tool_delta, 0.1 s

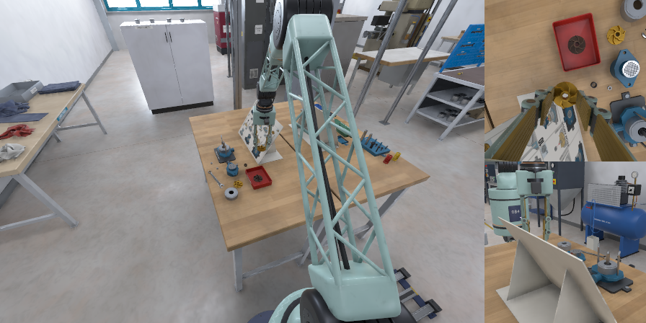R 120 692 930, 1 100 -1, -100 1 3, 49. Camera 858, 0 66 75, 100 0 0

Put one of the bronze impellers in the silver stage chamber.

R480549489499499500491
